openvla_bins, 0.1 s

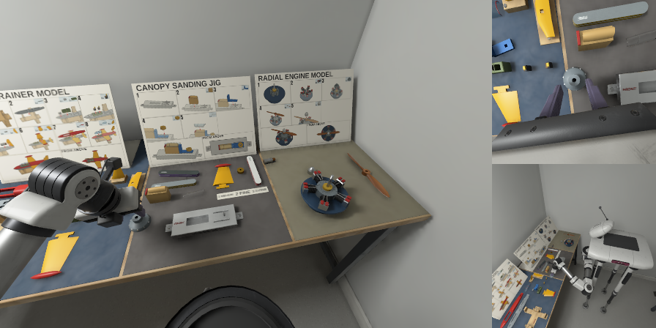R -307 135 491, -9 48 87, 96 -19 21, 44. Base. Head -11 43. Camera 497, 0 -73 -68

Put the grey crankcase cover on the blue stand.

128 131 134 128 128 128 101 128 128 128 128 128
